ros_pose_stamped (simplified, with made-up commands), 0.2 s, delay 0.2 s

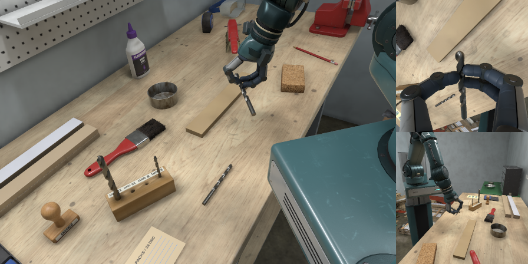R 445 131 112, 15 34 -93, 6 -94 -33, 3, tips 0 -10 107, 10 8 108, -10 8 108. Camera -100 314 494, 73 -10 -68, -20 -98 -8
pose: {position: {x: 0.4449, y: 0.1315, z: 0.1116}, orientation: {x: -0.982, y: -0.014, z: -0.081, w: 0.170}}
gripper: {position: 0.0035}
thumb: {thumb_x: 0.0000, thumb_y: -0.0101, thumb_z: 0.1071}
index: {index_x: 0.0097, index_y: 0.0077, index_z: 0.1081}
middle: {middle_x: -0.0097, middle_y: 0.0078, middle_z: 0.1084}

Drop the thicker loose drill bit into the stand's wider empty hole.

pose: {position: {x: 0.4172, y: 0.1870, z: 0.1841}, orientation: {x: -0.918, y: -0.154, z: -0.151, w: 0.334}}
gripper: {position: 0.0000}
thumb: {thumb_x: 0.0000, thumb_y: -0.0019, thumb_z: 0.1021}
index: {index_x: 0.0097, index_y: 0.0002, index_z: 0.1041}
middle: {middle_x: -0.0097, middle_y: 0.0003, middle_z: 0.1042}
